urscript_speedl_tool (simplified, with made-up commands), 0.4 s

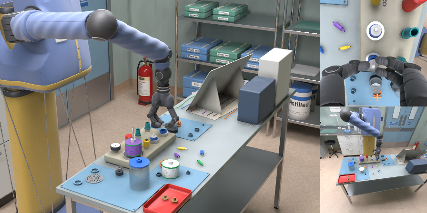R 12 1006 2197, 0 100 0, -86 0 50, 12, tips 0 -20 159, 15 13 161, -15 15 160. Base. Camera 1052, 0 38 92, 100 0 0

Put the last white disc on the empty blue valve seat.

speedl(in_tool([-0.002, -0.001, 0.016, 0.03, 0.10, 0.00]), a=5)
rq_move(255)
set_thumb([0.000, 0.000, 0.000])
set_index([0.000, 0.000, 0.000])
set_middle([0.000, 0.000, 0.000])
set_base([0.000, 0.000, 0.000])
